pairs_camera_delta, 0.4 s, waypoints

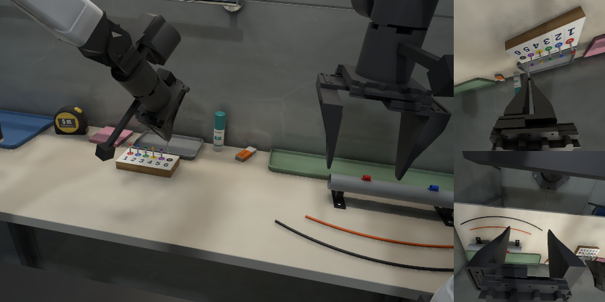R 158 15 367, -9 87 48, -98 -16 11, 75. L -125 -29 665, 25 33 91, -86 -36 37, 4. Camera 382, 7 -87 -49

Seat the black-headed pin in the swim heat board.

R: position x=+0 y=+0 z=+0 | L: position x=+1 y=+11 z=-3 rotation rx=-0.3 ry=+0.7 rz=+0.9 grip=-4
